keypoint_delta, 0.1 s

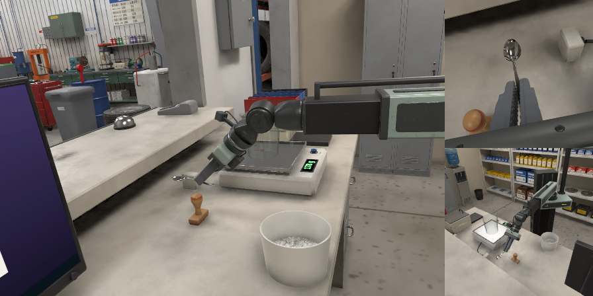R -91 362 870, -66 70 28, 39 0 92, 6. Camera 450, -3 30 95, 100 9 0

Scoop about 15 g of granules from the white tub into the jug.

R498472501506504504501504492
